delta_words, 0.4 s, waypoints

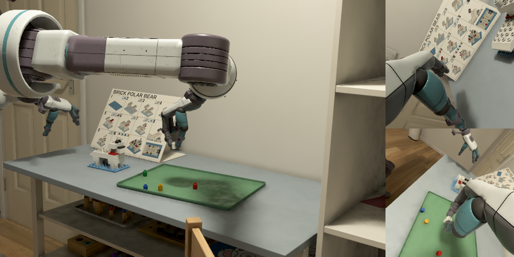R -53 390 1667, -1 100 0, -79 -1 61, 1, tips 21 43 152, 24 73 154, 9 55 79. L -540 426 2050, -11 88 47, -75 24 -62, 119, tips 22 14 152, 30 -130 154, 6 -130 154. Camera 567, 1 20 98, 100 -3 0

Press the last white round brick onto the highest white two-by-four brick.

R left 75 up 2 away 71 cw 5 close 1t502511497i502489496m500500500 L right 0
